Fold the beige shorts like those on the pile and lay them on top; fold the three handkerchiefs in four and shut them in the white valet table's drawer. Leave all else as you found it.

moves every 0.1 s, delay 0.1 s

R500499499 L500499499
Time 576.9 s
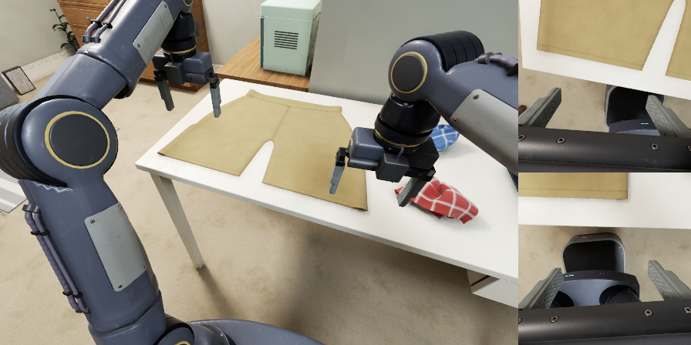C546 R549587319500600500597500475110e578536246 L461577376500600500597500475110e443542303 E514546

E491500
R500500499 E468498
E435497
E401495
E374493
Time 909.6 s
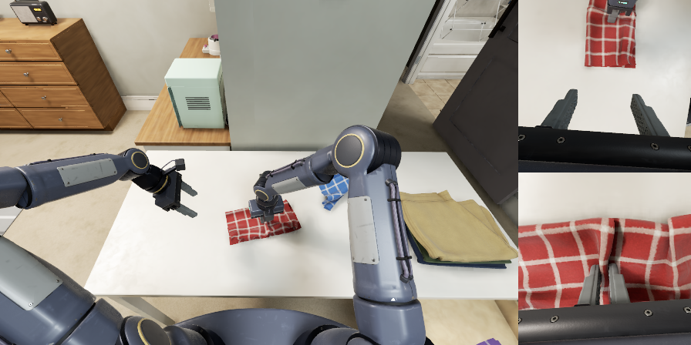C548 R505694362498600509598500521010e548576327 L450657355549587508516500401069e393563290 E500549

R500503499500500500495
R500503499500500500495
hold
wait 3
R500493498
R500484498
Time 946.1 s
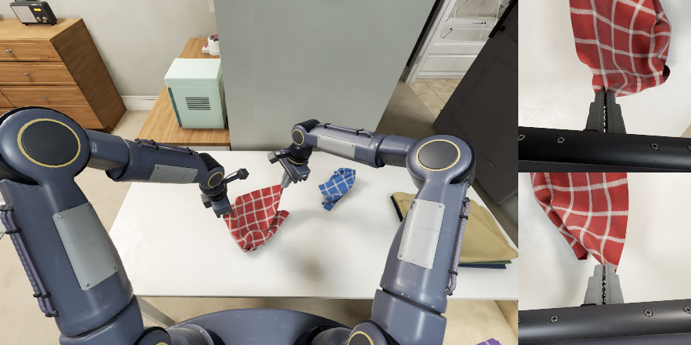C548 R522662378480598500458491590002e581578321 L472664354509599513537509408002e428552305 E500549

R504482502503506500500 L495478513503503500500
R504481503503506500500 L494477514503506501500
R503480504503506500500 L495478515503507501500
R503479505503507500500 L495478517503506501500
R503477505503507500500 L495478518503506501500
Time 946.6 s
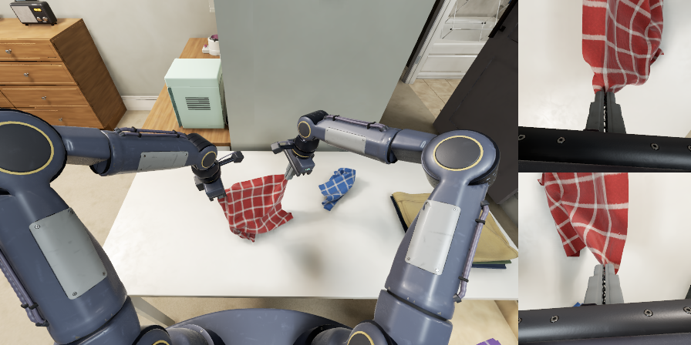C548 R524653380480598508468486594002e582572317 L469652362509598518531514406002e424550301 E500549

R502477505503507500500 L495479518503506501500
R502477506503506500500 L495479518503506500500
R502477507503506500500 L496478519503506500500
R502477507503507500500e499494496 L496479519503507501500
R502477507503507500500 L497479519503507501500
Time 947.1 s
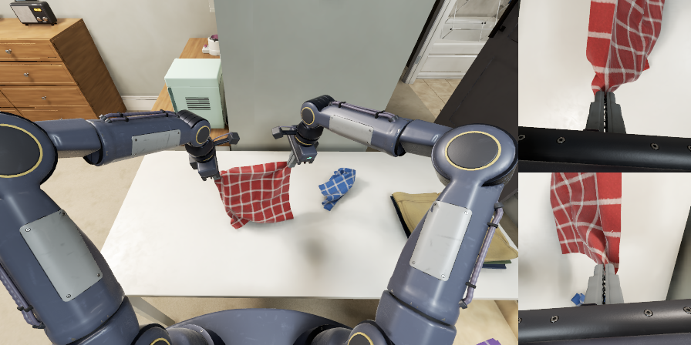C548 R526641384482597515480481596002e581566313 L467641372510597522521519404002e422550300 E500549

R502477507503507500500 L497479518503506501500
R502478507503506500500 L498479518503506501500
R502478507504506500500 L498479518504506501500
R502478507504506500500 L498479519504506500500
R501479507503505500500 L499479518503505500500
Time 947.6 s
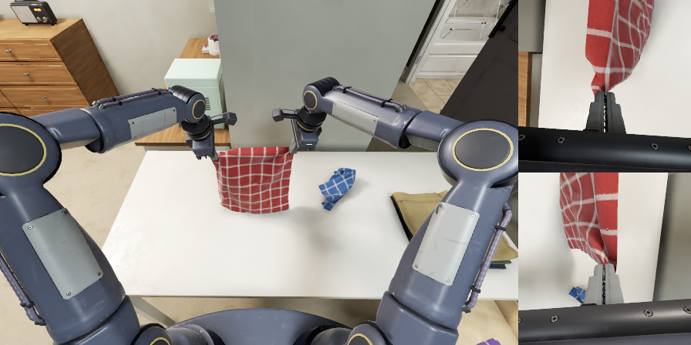C548 R527631388484596522490476597002e580562310 L465631382511596525510524403002e422552302 E500549

R501479508503505500500 L499478519503505500500
R501479509504505500500 L499479519504505500500
R501480508504504500500 L499481517504504500500
R501487504502503500500 L500488510502503500500
hold
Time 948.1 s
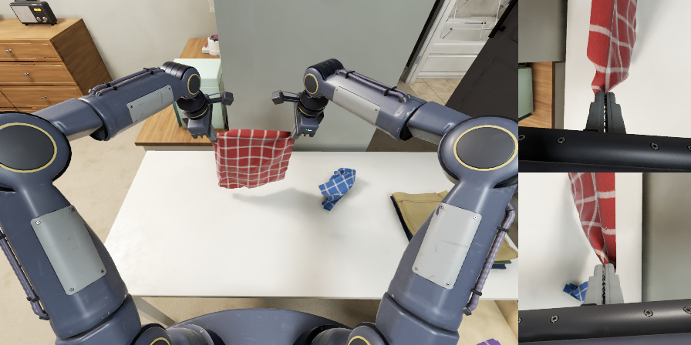C548 R527619393486594530500470595002e577559308 L465619393514594530500530405002e423554305 E500549

hold
hold
hold
hold
hold
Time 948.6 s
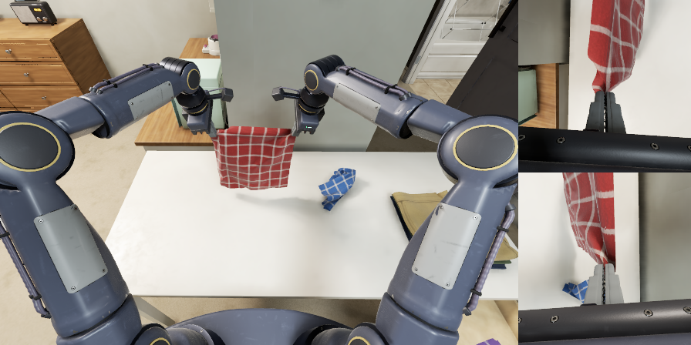C548 R527618393487594531501469595002e577558308 L465618394514594530499531405002e423554305 E500549

hold
hold
hold
hold
hold
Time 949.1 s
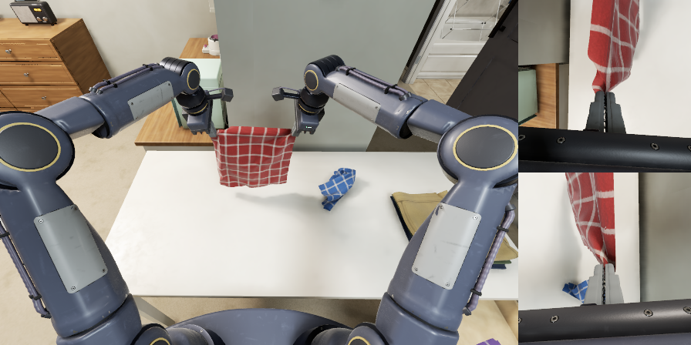C548 R527618393487594531501469595002e577558308 L465618394514594530499531405002e423554305 E500549

hold
hold
hold
hold
hold
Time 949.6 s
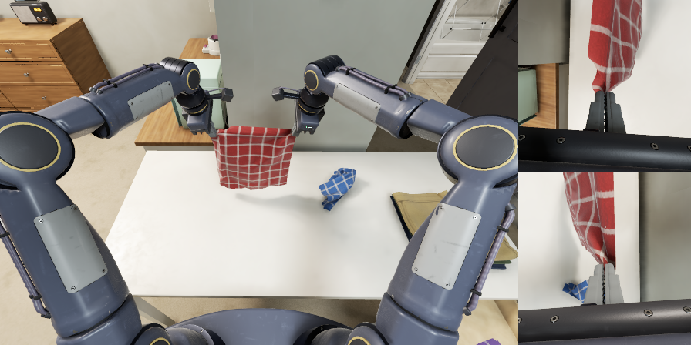C548 R527618393487594531501469595002e577558308 L465618394514594530499531405002e423554305 E500549

hold
hold
hold
R500509498 L500508498
R500519497 L500517497
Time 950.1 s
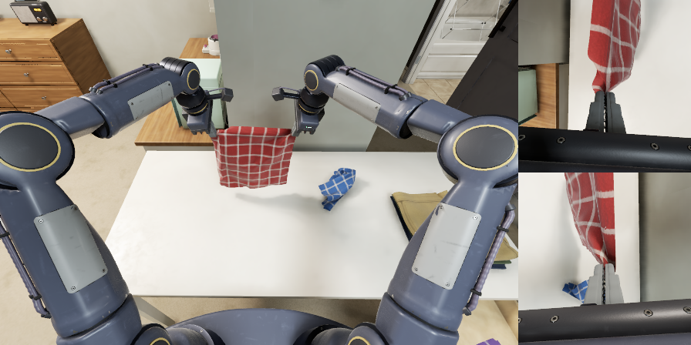C548 R527618393487594531501469595002e577558308 L465618394514594530499531405002e423554305 E500549

R500524497 L500522497
R500523495 L500521496
R501520494 L500519494
R501519492 L499518492500500501500e496505503
R501518490499500500500 L499518491499500501500
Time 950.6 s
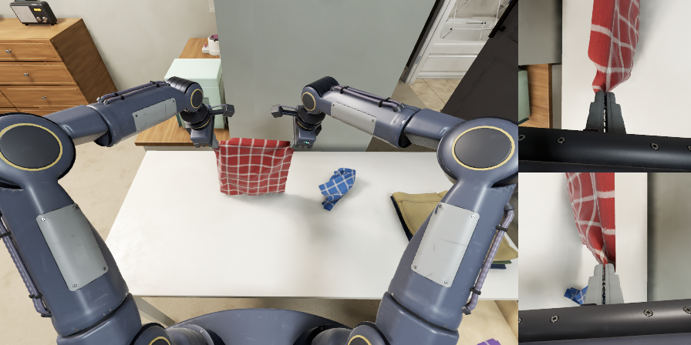C548 R527630391487594531501469595002e578560309 L465630392514594530499531405002e422555306 E500549

R500517488498500500500 L500517489498500500500
R500515486498500500500 L500516486498500500500
R500515483498500500500 L499515483498500500500
R500515481498500500500e507502499 L499515481498500500500
R500515480497500500500e507502498 L500515480498500500500
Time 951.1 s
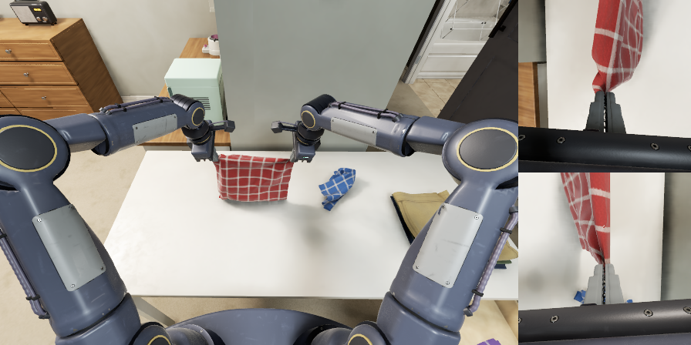C548 R527639384487595528501472596002e580560308 L464639386514595527499528404002e420556306 E500549

R500515479 L500514479498501500500
R500514478498500500500 L500514477497501500500
R500513478498500500500 L500513477497500500500
R500513478497500500500 L500514478
R500514479 L500514479498500500500
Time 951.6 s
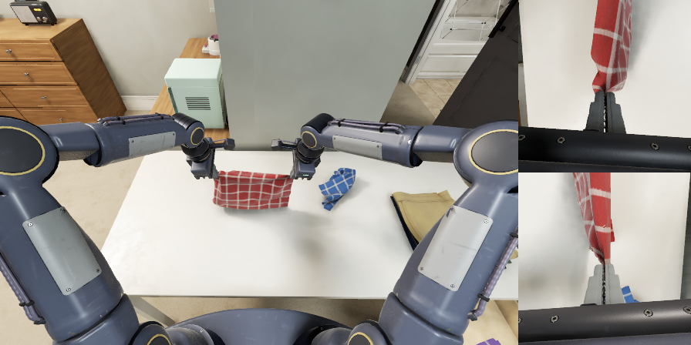C548 R527647374487596524501476597002e582559306 L464647375514596523499523403002e418554303 E500549

R500514479498500500500 L500514479497500500500
R500514480497500500500 L499514480497500500500
R500515481496500500500 L499515481497500500500
R500515481496500500500 L500516481497500500500
R500515481497500500500 L501515481496500500500
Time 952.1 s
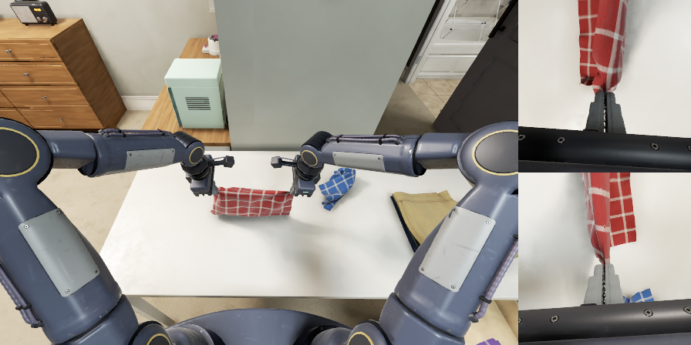C548 R527655364487597518501482598002e583558305 L464655365514597518499519402002e418553301 E500549

R500515481497500500500 L500515481496501500500
R500515481497501500500 L499515481497501500500
R500515480496501500500 L500515480497500500500
R500515480496500500500 L500515480497500500500
R500513480497500500500 L500513480497500500500
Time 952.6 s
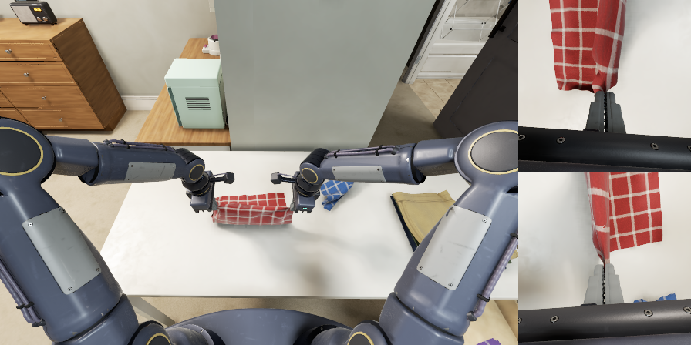C548 R527663355487598513502487599002e583559305 L464662356514598513499513401002e418554302 E500549

R500512480497500500500 L500512480496500500500
R500510479497500501500 L500510479496500500500
R500509478496500500500 L500509478496500500500
R500507477496500500500 L500507477497500500500
R500506477496500500500 L500505477497500500500
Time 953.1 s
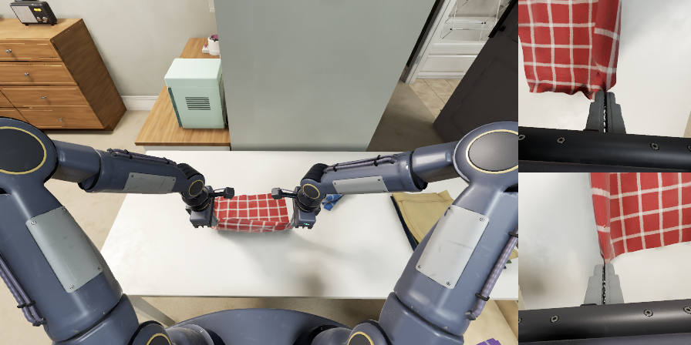C548 R527669343486599506501494600002e583559306 L464669344514599506499506400002e418554303 E500549

R501503485 L500503485
hold
L500500499499500500500
hold
hold
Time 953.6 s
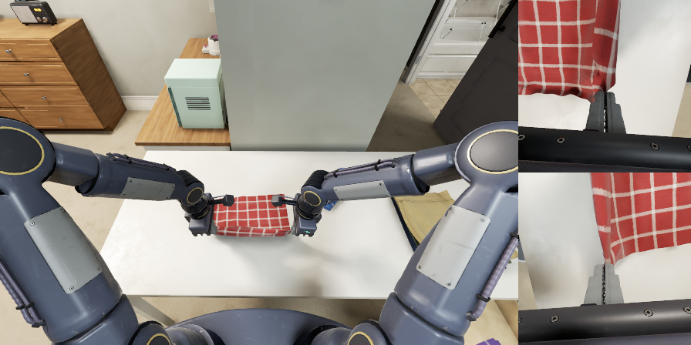C548 R527671339486599504501497600002e583559305 L464671340514599503499504400002e418554302 E500549

R499499500 L499499500
R498499506499499500500 L498499505
R497499513e503511510 L497499510499499500500
R497500516498499500500e502513511 L497500512498499500500
R496500516498499500500e500512511 L497499513498499500500
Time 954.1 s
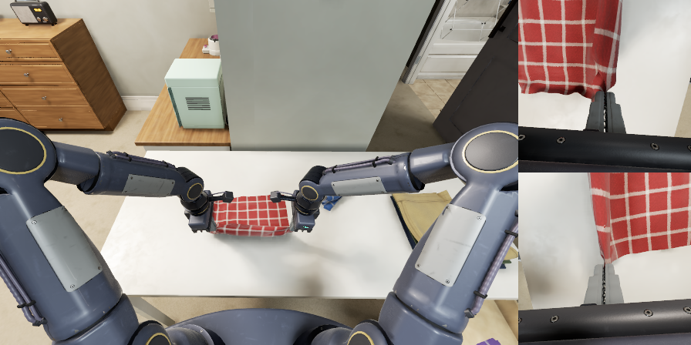C548 R526671342486599502500498600002e583561307 L463671343514599503500503400002e417555303 E500549

R496499516498498500500 L497499512498498500500
R497499516 L497499512498498500500
R497499516498499500500 L497500512498499500500
R497499516498498500500 L498499513498499500500
R497499516498498500500 L497499513498499500500
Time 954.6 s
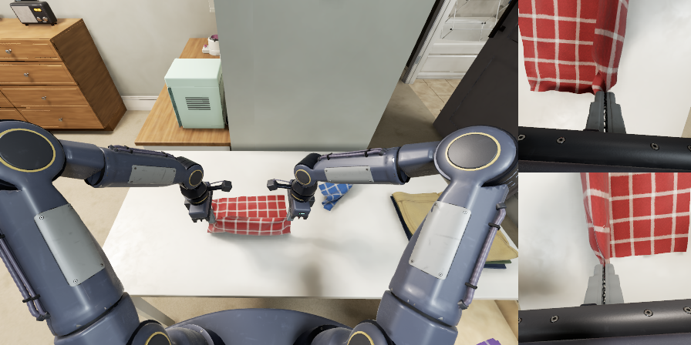C548 R524670351486599498498502600002e583566312 L462671349514599499502499400002e416558306 E500549

R498500515 L498499512498498500500
R498501514498499500500 L498501512498499500500
R498502514497499499500 L498502513498499500500
R497504515497499499500 L498504513497499500500
R497505516498499500500 L498505513497499500500
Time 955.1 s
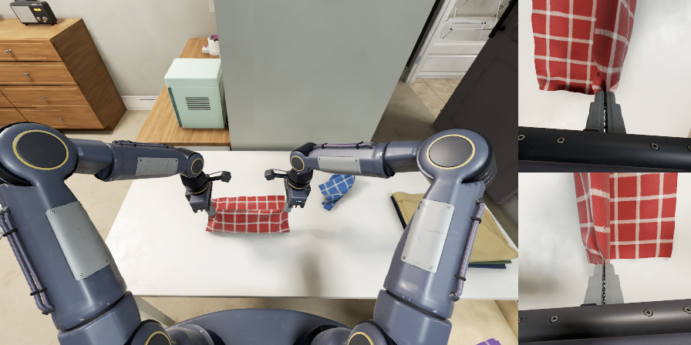C548 R523671360487599493495506600002e581572318 L460671357514599495505494400002e416562310 E500549

R498507514498499500500 L498507512497499500500
R499508514498500500500 L498508512498499500500
R498509514497500500500 L498508512498499500500
R498509514497499500500 L498508512498499500500
R498509513 L499509513497499500500
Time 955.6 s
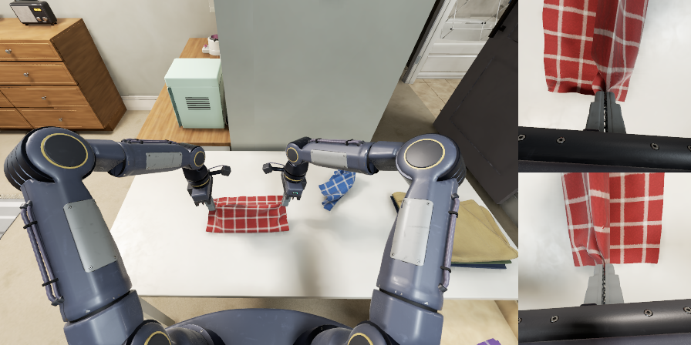C548 R522676368487598488494511599002e577580323 L459675364514599490506489401002e417569316 E500549

R499508513498499499500 L499509512497499500500
R499508513497499499500 L499509511497499500500
R499509513497499500500 L499509510498500499500
R499510512498500500500 L499509511498500499500
R499510512498500500500 L499510511498499500500
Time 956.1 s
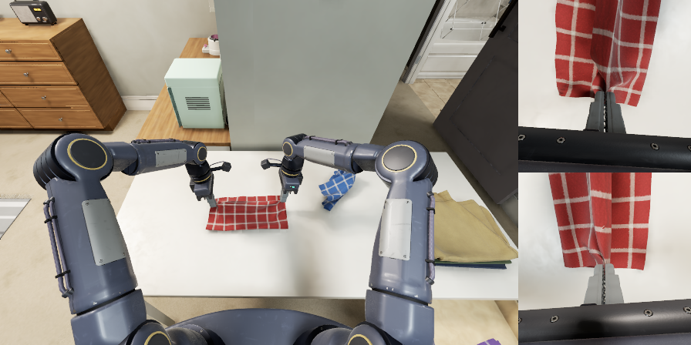C548 R521681375488598483492516598002e573588329 L459681370515598485507484402002e418577322 E500549

R498510511497499500500 L499510510497499500500
R499511511497500500500 L499511510497500500500
R499512511498500499500 L499511510497500500500
R499512511498499499500 L499512510497499500500
R499512510497499500500 L499512510498499500500
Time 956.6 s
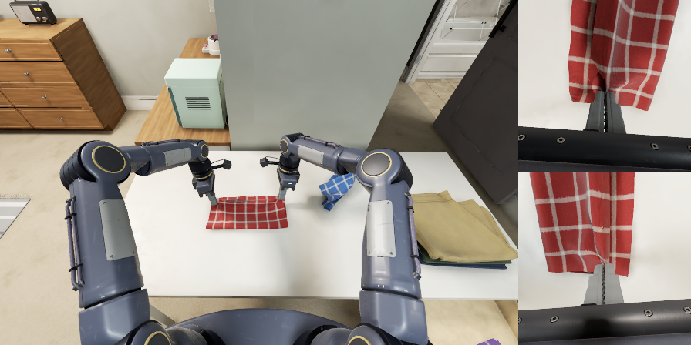C549 R521687382488597478492521597002e567597333 L458687376515597480508479403002e421586327 E500549

R500512509497500500500 L499512509498500500500
R500507505 L500507505
hold
hold
hold
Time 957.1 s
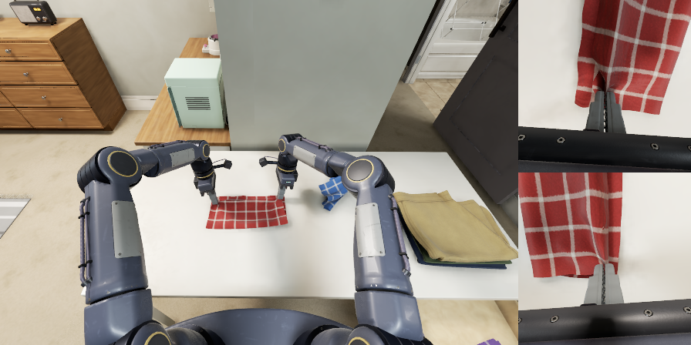C549 R520691385489596475491524597002e562605335 L458691379515596478509476403002e423593330 E500549

hold
hold
R501502499500502500500 L500502503499502499500
R501504499500504500515 L500504507499504499514
R501504500 L500504507
R500501501500501500525 L500502504500501500524
